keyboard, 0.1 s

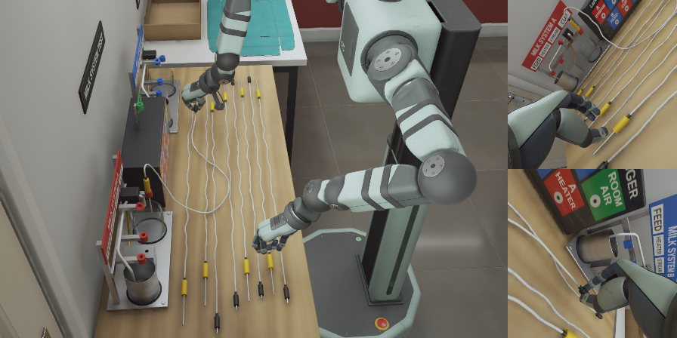R -176 987 1339, 1 94 34, -100 -2 9, 0, tips 11 29 104, 14 46 106, 6 37 56, -9 32 49. L 49 965 771, 1 100 -1, 100 -1 6, 21, tips 13 -22 104, 20 -57 105, 5 -56 105, -9 -33 55. Base. Camera 1039, 1 68 73, 100 -1 0

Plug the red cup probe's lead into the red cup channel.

R> d1 r14 s5 q2 x1
